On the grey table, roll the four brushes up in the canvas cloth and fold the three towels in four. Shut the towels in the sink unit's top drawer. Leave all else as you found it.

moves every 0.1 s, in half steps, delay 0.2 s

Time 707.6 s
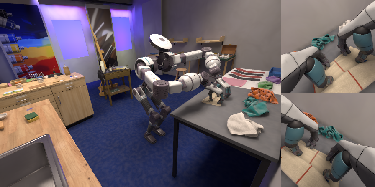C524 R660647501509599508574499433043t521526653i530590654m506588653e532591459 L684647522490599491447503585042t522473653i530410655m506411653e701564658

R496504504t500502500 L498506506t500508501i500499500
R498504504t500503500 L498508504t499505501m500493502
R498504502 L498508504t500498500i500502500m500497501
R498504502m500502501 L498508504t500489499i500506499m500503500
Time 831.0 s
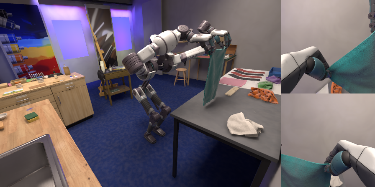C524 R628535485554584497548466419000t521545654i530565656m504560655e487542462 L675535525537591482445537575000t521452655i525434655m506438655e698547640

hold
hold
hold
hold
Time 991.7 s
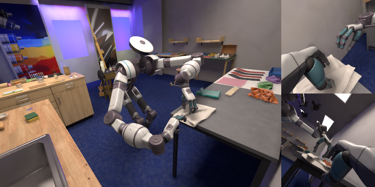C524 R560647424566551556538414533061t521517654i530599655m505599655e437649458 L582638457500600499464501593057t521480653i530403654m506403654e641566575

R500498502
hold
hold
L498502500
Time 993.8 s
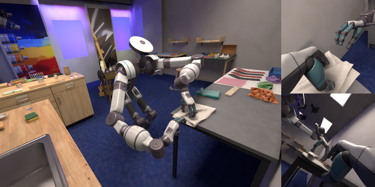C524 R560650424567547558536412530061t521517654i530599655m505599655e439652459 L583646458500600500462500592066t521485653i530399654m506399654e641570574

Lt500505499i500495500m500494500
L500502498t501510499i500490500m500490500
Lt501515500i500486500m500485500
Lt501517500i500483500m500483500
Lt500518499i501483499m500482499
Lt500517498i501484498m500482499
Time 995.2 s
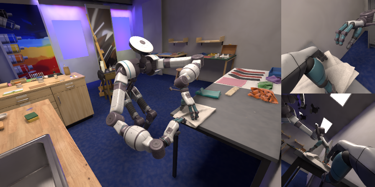C524 R560650424567547558536412530061t521517654i530599655m505599655e439652459 L583646458500600500462500592119t522511653i530372654m506367654e641570574

L500502498t500501500m500502500
Lt500502500i500499500
L502502498m500501500
Lt500502500
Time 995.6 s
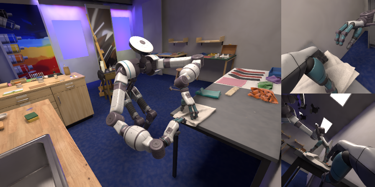C524 R560650424567547558536412530061t521517654i530599655m505599655e439652459 L583646457500600500462500592109t522505654i530377655m506374655e641570574

hold
L502502498t500501499i500499499
hold
L500502498t500501500
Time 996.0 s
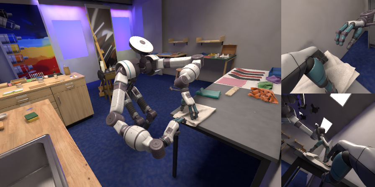C524 R560650424567547558536412530061t521517654i530599655m505599655e439652459 L583646457500600500462500592111t522507654i530377656m506375654e641570574

L500502496
hold
hold
L502502498
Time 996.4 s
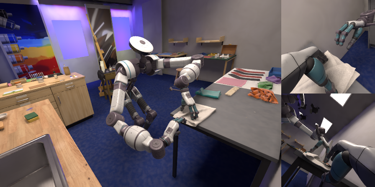C524 R560650424567547558536412530061t521517654i530599655m505599655e439652459 L583646457500600500462500592112t521508653i530376655m506376654e641570574

hold
L502502496
hold
hold
L500502498
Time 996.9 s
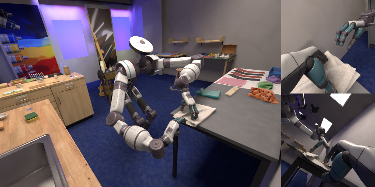C524 R560650424567547558536412530061t521517654i530599655m505599655e439652459 L583646456500600500462500592113t521509653i530376655m506376654e641570573

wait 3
L500494498
L500486498
L500482498
L500482500
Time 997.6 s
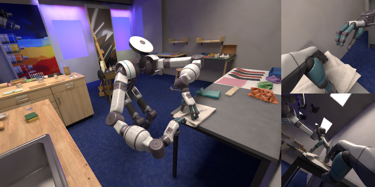C524 R560650424567547558536412530061t521517654i530599655m505599655e439652459 L583645456500600500462500592113t521509653i530376655m506376654e641570573

L500486500t500503499i500496500m500496500
hold
Lt500503499
L500502500
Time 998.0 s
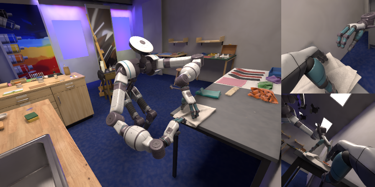C524 R560650424567547558535412530061t521517654i530599655m505599655e439652459 L583642456500600500462500592116t521510653i530373654m506373655e641568573

hold
hold
L502500500
L502498502
hold
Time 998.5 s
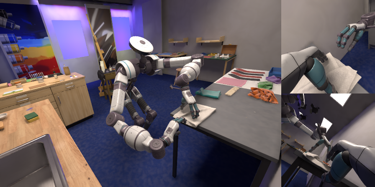C524 R560650424567547558536412530061t521517654i530599655m505599655e439652459 L583642456500600500462500592119t521512652i530372654m506372655e641568573

L500500500
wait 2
Lt500493501i500505501m500503500
L498500502500498500500t500490501i500509501m500507500
L496500502t500488501i500511500m500510500
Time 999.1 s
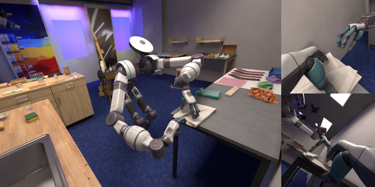C524 R560650424567547558536412530061t521517654i530599655m505599655e439652459 L584642456500600500462500592119t521512652i530372654m506372655e641568574

Lt500489500i500510500m500510500
L496500500500498500500t500489500i500509500m500510500
L496500500t500490500i500510500m500510500
L496500502t500496500i500503500m500511500e498492498
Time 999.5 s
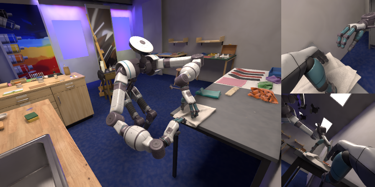C524 R560650424567547558536412530061t521517654i530599655m505599655e439652459 L583642456500600500461500592094t522498654i530385655m506382655e641569573

L496500502t500497500i500503500m500505500
L496498502500498500500t500501500i500500499m500499500
Lt500494500i500505500m500501500
L498500500500498500500t500501500i500501500
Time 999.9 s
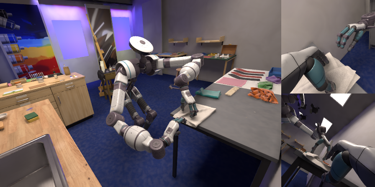C524 R560650424567547558536412530061t521517654i530599655m505599655e439652459 L582642456500600500460500592076t522490654i530393655m506394655e641567573

L496502500t500499500i500502500m500501500
L496506500m500501500
L500510500m500501500
L502512500
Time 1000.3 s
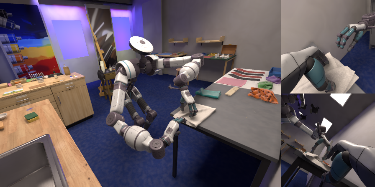C524 R560650424567547558536412530061t521517654i530599655m505599655e439652459 L581642456500600500459500591073t522488654i530396655m506394655e640568572

L500512500
L500512500
L500512500
hold
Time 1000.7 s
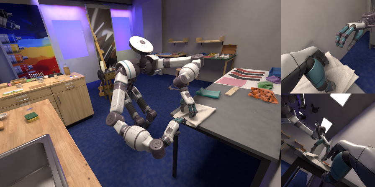C524 R560650424567547558536412530061t521517654i530599655m505599655e439652459 L581644456500600500459500591072t522488654i530396654m506395655e640569572

hold
L500502500i500499500
hold
Lt500503499i500497500m500498500
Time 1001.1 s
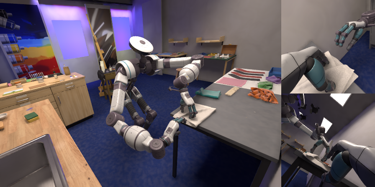C524 R560650424567547558536412530061t521517654i530599655m505599655e439652459 L581645456500600500459500591072t522488654i530396654m506395655e640570572

Lt499507499i500493500m500494500
Lt499512499i500488500m500489500
L500502498t500515500i500485500m500485500
Lt500517499i500483499m500483499
Lt501516498i500484497m500482498
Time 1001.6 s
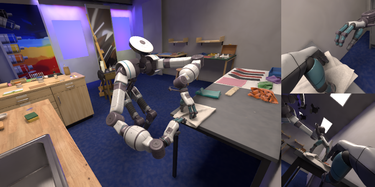C524 R560650424567547558536412530061t521517654i530599655m505599655e439652459 L581645457500600500459500591089t521497653i530387655m506388655e640570572

Lt501515496i500486496m500482498
Lm500485498
Lt500499501i500501501m500492499
Lt500494503i500506503m500497500
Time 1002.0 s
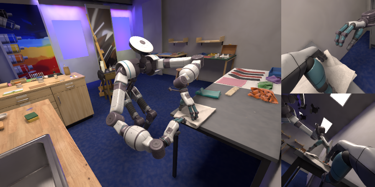C524 R560650424567547558536412530061t521517654i530599655m505599655e439652459 L581646456500600500459500591119t522519650i530365651m506364653e640570572

Lm500501501
Lt500496501m500503501
Li500503501m500505502
Lm500506501
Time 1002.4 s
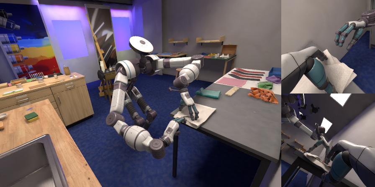C524 R560650424567547558536412530061t521517654i530599655m505599655e439652459 L581646456500600500459500591119t522513652i530370654m506362653e640570572

L502500498m500506501
Lm500506500
Lm500505501
L500502498m500504501
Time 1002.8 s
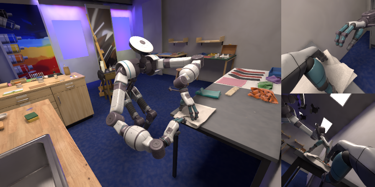C524 R560650424567547558536412530061t521517654i530599655m505599655e439652459 L582645456500600500459500591119t522512652i530372654m506369654e640570572

hold
hold
L500500498m500502500
Li500499500
hold
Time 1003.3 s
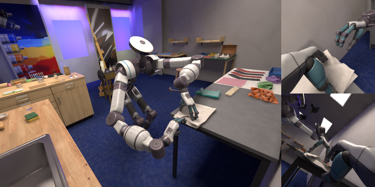C524 R560650424567547558536412530061t521517654i530599655m505599655e439652459 L582645456500600500459500591119t522512652i530373654m506372655e640570571

L500502498
L502502498
hold
L500500498i500498499m500499500
L500502498i500497499
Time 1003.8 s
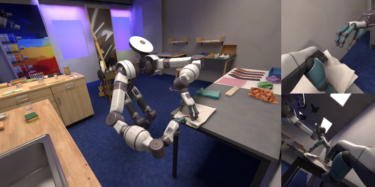C524 R560650424567547558536412530061t521517654i530599655m505599655e439652459 L582645455500600500459500591118t522512652i530374655m506373655e640570571

L502502498
L502502498
Li501497499m500498500
L500502498i501497499
hold
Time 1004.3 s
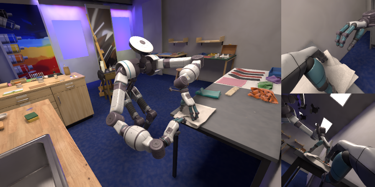C524 R560650424567547558536412530061t521517654i530599655m505599655e439652459 L582646455500600500459500591119t522512652i530372654m506373655e640571571

Li500498499
Lm500498500
L500498498
L502488500i500498499m500498500e500486502
L504474502i500497499
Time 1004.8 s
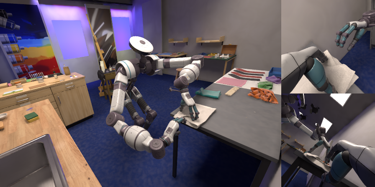C524 R560650424567547558536412530061t521517654i530599655m505599655e439652459 L582646455500600500459500591119t522512652i530373654m506372655e640571571

L504466504i500497499
L506464506i500497499
L524470522496510500500m500501499
L547472540490520497500e534490585
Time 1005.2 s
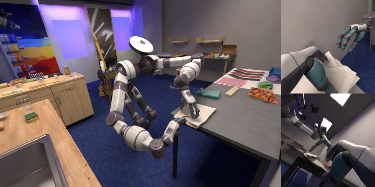C524 R560650424567547558535412530061t521517654i530599655m505599655e439652459 L583639455500600500459500591119t522512652i530374655m506371655e640567573

L562474553488526497500m500501500e540494609
L562472555488526499500e536498613
L558476552488526499500e530506610
L559474550488526497500e524504610
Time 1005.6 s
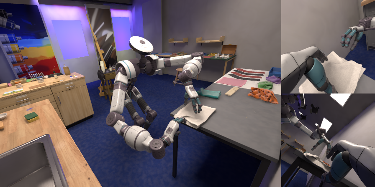C524 R560650424567547558535412530061t521517654i530599655m505599655e439652459 L594634465501600492474508596119t522512652i530374655m506372654e647566592

L559474550488526497500e518504608
L562474553488526499500e512502607
L566482553488526501500
L570490553490528503500
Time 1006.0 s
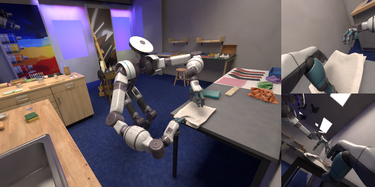C524 R560650424567547558536412530061t521517654i530599655m505599655e439652459 L606628475501599483493517598119t522512652i530374655m506372654e651566614

L572498553490528505500
L572498553490526505500e496516588
Re500498500 L574498554490526505500
L572496553488528503500
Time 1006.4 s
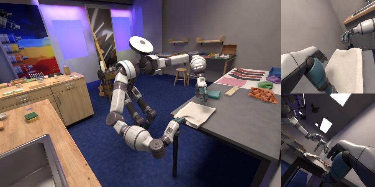C524 R560650424567547558536412530061t521517654i530599655m505599655e439652460 L621627486495597476512524596119t522512652i530374655m506372654e652570635

L572502555488528503500
L574496552488526505500e492544554
L574500554490526505500e491536541
L572498553490528503500e492536531
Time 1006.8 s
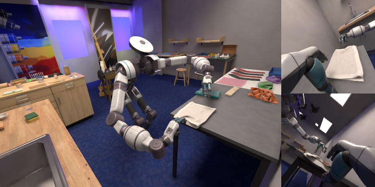C524 R560650424567547557536412530061t521517654i530599655m505599655e439652459 L636626497488594469529534589119t522512652i530374655m506372654e650579649

L572494553490528503500e495528518
L566504551490526503500e497526510
L544500529492518503500
L515500511498508502500
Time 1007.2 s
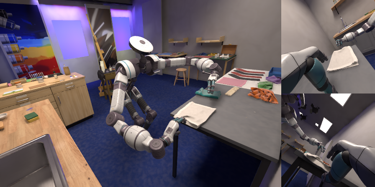C524 R560650424567547558536412530061t521517654i530599655m505599655e439652459 L650625508480591464545542579119t522512652i530374655m506372654e648585654

hold
hold
hold
hold
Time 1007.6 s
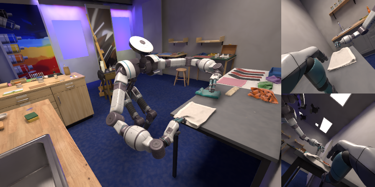C524 R560650424567547558535412530061t521517654i530599655m505599655e439652459 L652625509478590463547543577119t522512652i530374655m506372654e648586654

L500502500
L500502498
hold
L500502500
hold
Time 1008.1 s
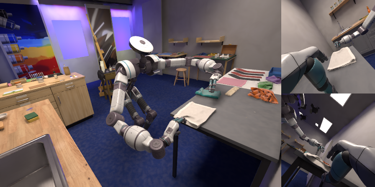C524 R560650424567547558536412530061t521517654i530599655m505599655e439652459 L652625509478590464547543577119t522512652i530374655m506372654e649586654

hold
R516504505502500496500e523520512
R531510512507500492500e542538523
R541514517509500491500e548538524
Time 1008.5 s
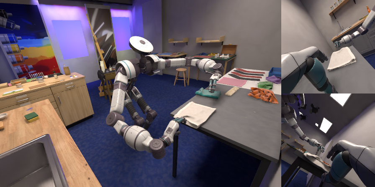C524 R560650424567547558535412530061t521517654i530599655m505599655e441653460 L652625509478590464547543577119t522512652i530374655m506372654e649586654

R539514515509500491500
R537510515509500491500
R537512517509500491500
R535506519
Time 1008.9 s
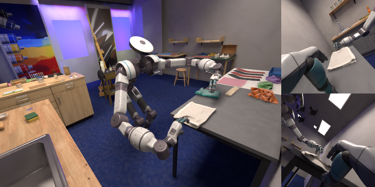C524 R568652427570538560529408525061t521517654i530599655m505599655e450659464 L652625509478590464547543577119t522512652i530374655m506372654e649586654

R530504522
R528500524
R528500524e508506507
R528498524e508504505
